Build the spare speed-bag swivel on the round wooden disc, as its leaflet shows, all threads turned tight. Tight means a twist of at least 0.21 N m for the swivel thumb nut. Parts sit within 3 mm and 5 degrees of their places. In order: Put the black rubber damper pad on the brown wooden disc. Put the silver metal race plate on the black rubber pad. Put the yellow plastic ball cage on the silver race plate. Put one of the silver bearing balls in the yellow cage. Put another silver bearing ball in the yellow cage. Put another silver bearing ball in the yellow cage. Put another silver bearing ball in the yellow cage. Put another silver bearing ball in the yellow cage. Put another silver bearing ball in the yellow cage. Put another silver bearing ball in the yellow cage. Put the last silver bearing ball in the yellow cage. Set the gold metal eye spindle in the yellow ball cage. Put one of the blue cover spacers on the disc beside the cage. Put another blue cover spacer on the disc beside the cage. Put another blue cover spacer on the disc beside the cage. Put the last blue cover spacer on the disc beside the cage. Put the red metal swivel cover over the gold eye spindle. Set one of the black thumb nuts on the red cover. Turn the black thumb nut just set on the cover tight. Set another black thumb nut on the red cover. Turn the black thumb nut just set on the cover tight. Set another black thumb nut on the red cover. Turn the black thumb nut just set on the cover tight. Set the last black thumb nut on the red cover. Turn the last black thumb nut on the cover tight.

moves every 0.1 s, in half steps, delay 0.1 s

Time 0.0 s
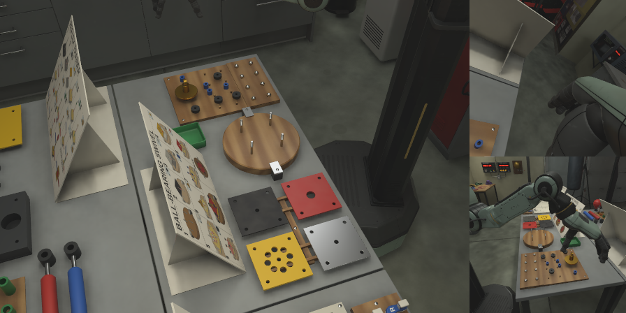C548 R450711601500600500400500508115t519487648i527625649m505626650r484626645e558688587

hold
B497500502
B489500507
B478500515
B468499522
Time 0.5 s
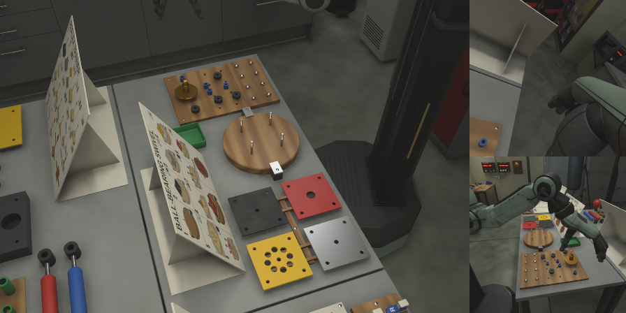C548 R453712597501600500400501506115t519487648i527625649m505626650r484626645e563687585

R508494497 B459499528
B453499531
B448498535
B444498538
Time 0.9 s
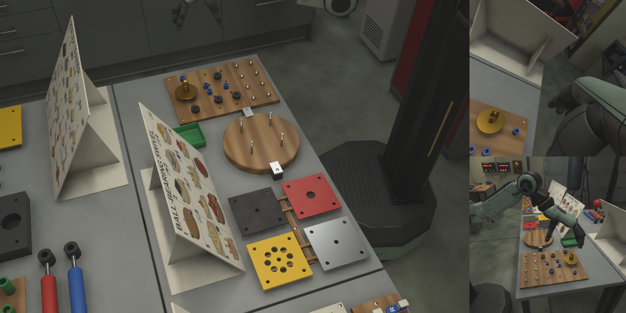C548 R474712578500600500400500496115t519487648i527625649m505626650r484626645e583688578

B443498536
R503498500 B445498536
B449498534
B454499530
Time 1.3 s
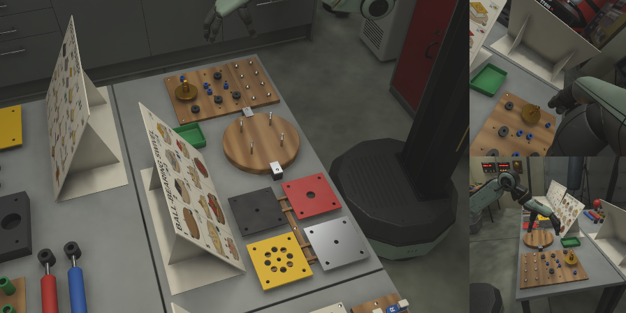C548 R499711560500600500401500485115t519487648i527625649m505626650r484626645e607688572

B461499525
B470499520
B481500513
R497502502 B492500505
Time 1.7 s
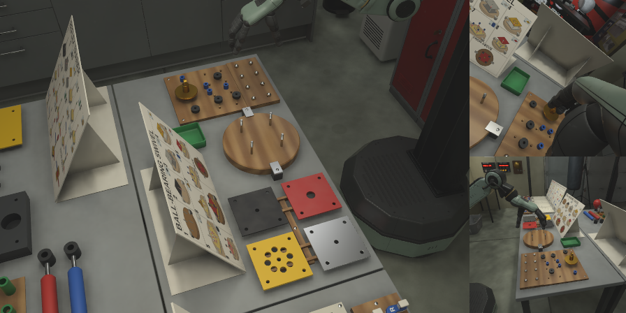C548 R515711552500600500402500479115t519487648i527625649m505626650r484626645e621688571

B501500505
B509500512
B515500523
R498500497 B521500533
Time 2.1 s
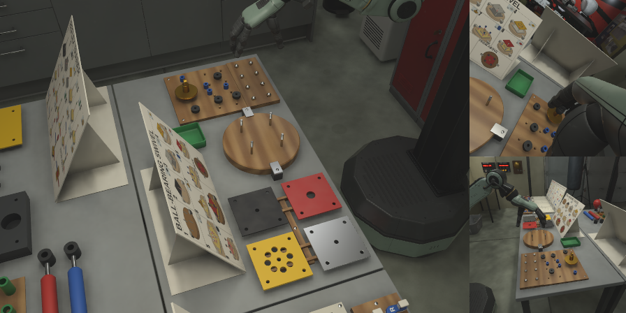C548 R512711545500600500403500475115t519487648i527625649m505626650r484626645e619688568

R499500494 B527501541
B533501548
B537502553
B539502558
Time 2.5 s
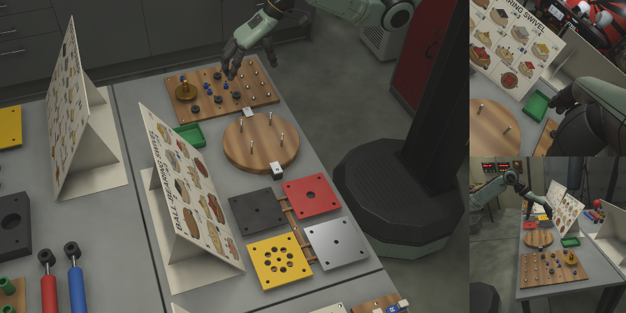C548 R505711515500600500408500461115t519487648i527625649m505626650r484626645e608688553

R501500497 B542502561
B543502562
R501500498 B543502563
B541502561
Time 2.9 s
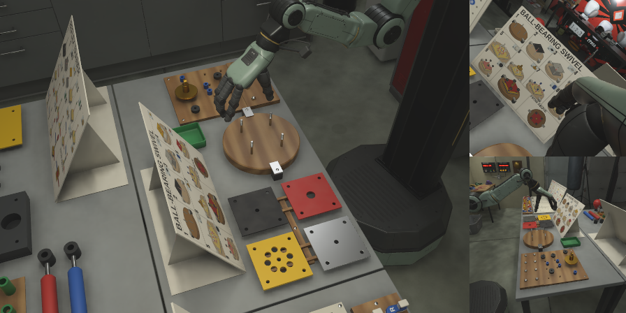C548 R503711475500600500417500445115t519487648i527625649m505626650r484626645e596688532

B539502557
B536502553
R502498502 B532502546
B526501538
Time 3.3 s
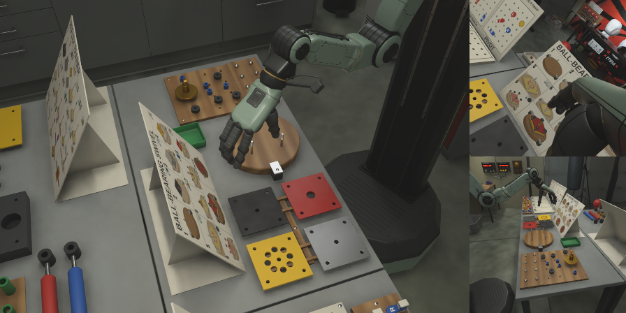C548 R508712440500600500427500431115t519487648i527625649m505626650r484626645e590687512

B520501528
R500498506 B514501520
B508500511
hold
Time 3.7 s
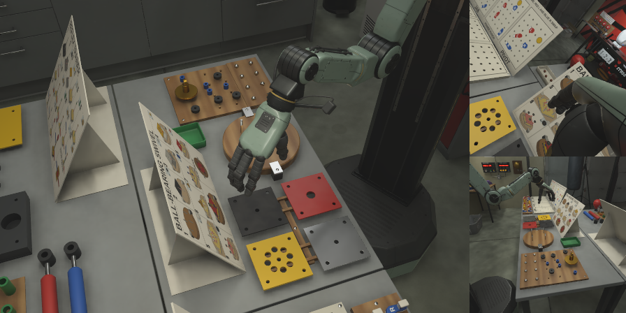C548 R511712427500600500432500427115t519487648i527625649m505626650r484626645e588688504

hold
R500498502
hold
hold
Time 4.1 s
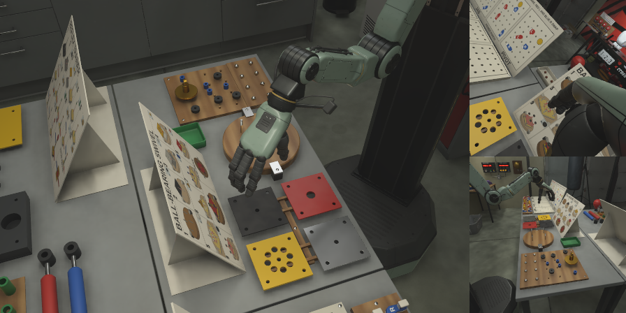C548 R511711427500600500432500427115t519487648i527625649m505626650r484626645e588688504

hold
hold
hold
E493500
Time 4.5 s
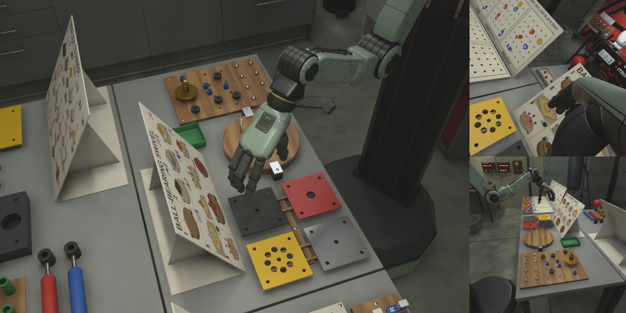C548 R511711427500600500432500427115t519487648i527625649m505626650r484626645e588688504

E473499
E444498
E412497
E384496
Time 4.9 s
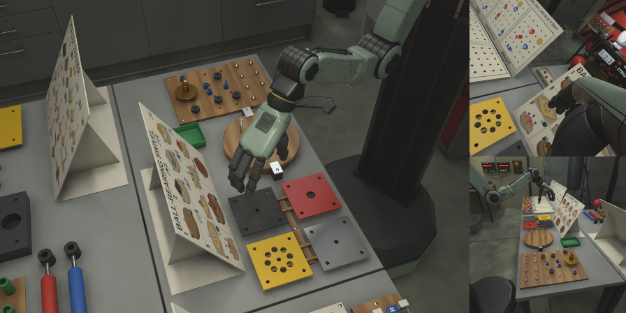C548 R511712427500600500432500427115t519487648i527625649m505626650r484626645e588688504

E364496
E354496
E355496
E367496
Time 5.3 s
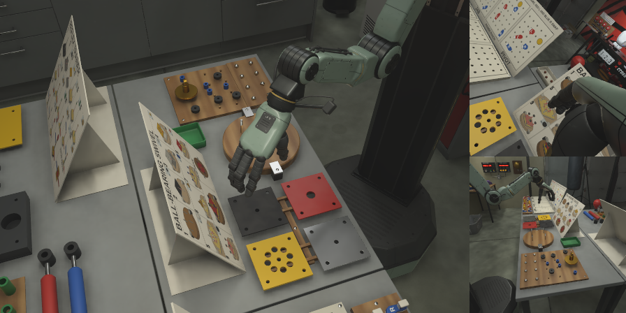C548 R511711427500600500432500427115t519487648i527625649m505626650r484626645e588688504

E390496
E420497
hold
hold
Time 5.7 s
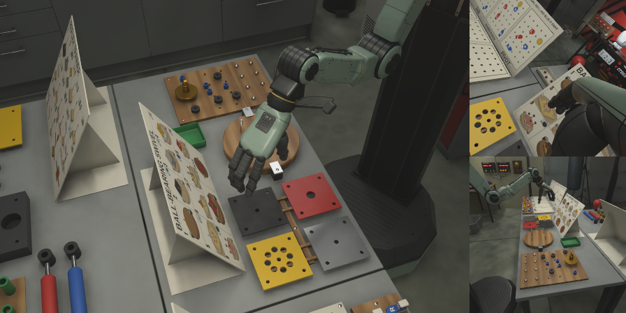C548 R511711427500600500432500427115t519487648i527625649m505626650r484626645e588688504

hold
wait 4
Ri500501500
Rt500495498i500507497m500503498r500501500
Rt497485493i500518491m500512494r500507496
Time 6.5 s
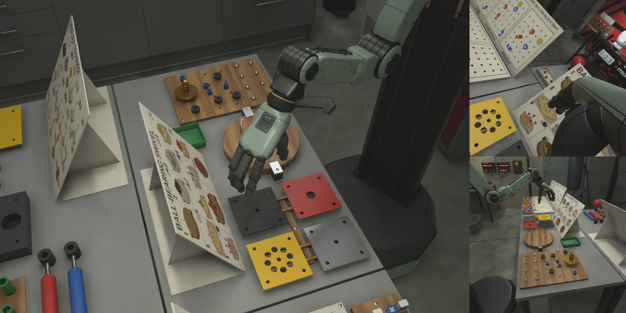C548 R511711427500600500432500427115t519486647i527625649m505626649r484626645e588688504

Rt500476485i500524484m500517488r500515491
Rt502475482i500526479m500525481r500524483
Rt500484486m500516486r500524481
Rt500492491i500509490m500511490r500514487
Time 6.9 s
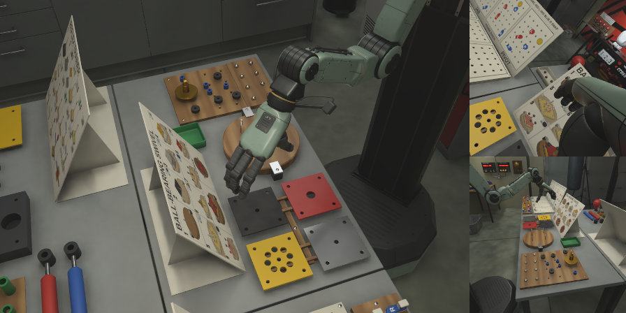C548 R511711427500600500432500427115t520459630i527652629m505651632r484650630e588688504

Rm500505495r500507493
hold
R500500500500498500500t500502501i500496503m500498503r500497503
R499504504500492500500t500506504i500493507m500493507r500493507
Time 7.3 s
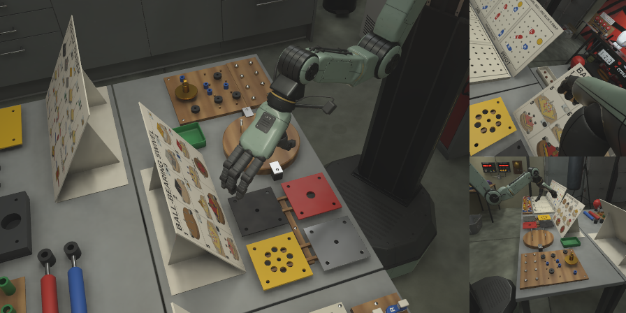C548 R511712427500600500432500426115t519457626i527655627m505655628r484656624e588687504

R497508507500486500500t500508508i500490509m500490509r500490509
R498512510498476499500t500511509i500489509m500489509r500489509
R497516512498470499500t500512509i500489509m500489509r500489509
R497520514499468497500t500511507i500495504m500495504r500494504
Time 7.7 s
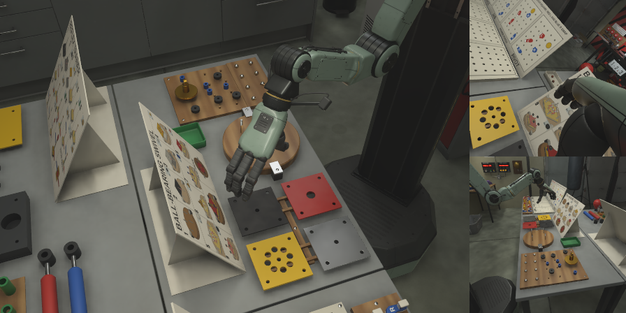C548 R510714429500600499446500416115t519468636i527642638m505642639r484643635e586688506

R497518514501466498500i500495504m500495504r500495504
R497518514500466500500t500504503i500496503m500497502r500497502
R497518514498466499500t500499501i500497502m500498501r500497502
R497520514499466497500t500503501i500491503m500495501
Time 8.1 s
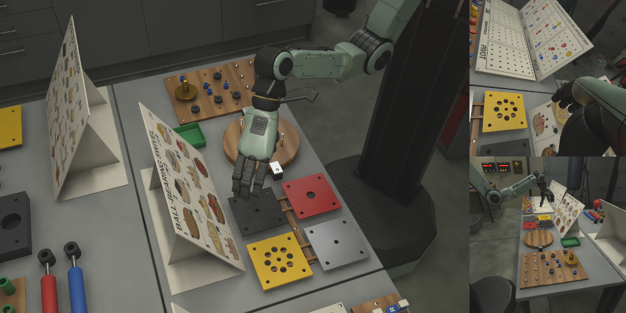C548 R510718432501600499470500404115t519476642i527637642m505637643r484638639e582686508

R496522516501466498500t500494496i500499501m500499501
R497522514499466497500t500498498i500501500
R497522514499468497500t500501501m500502500
R497524514501468498500t500513504i500495501m500497500
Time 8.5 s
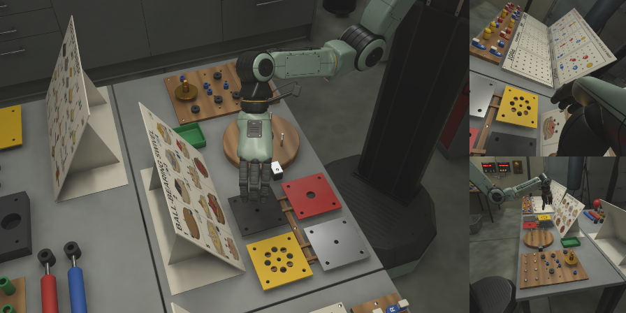C548 R509724436502600499497500400115t519474640i527636643m505636644r484637639e577683508

R495526513501466498500t500501500i500500499m500500499
R495530513501466498500t500499500i500501500
R497532512501470498500t500495499m500502500
R498534510500478500500i500501500
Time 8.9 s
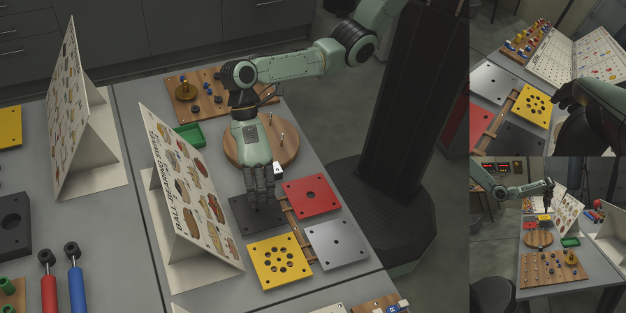C548 R508730439504600501522500403115t519477642i527636643m505636643r484637639e570678507

R500532506500486500500
R499516502500494500500
R500504500
hold
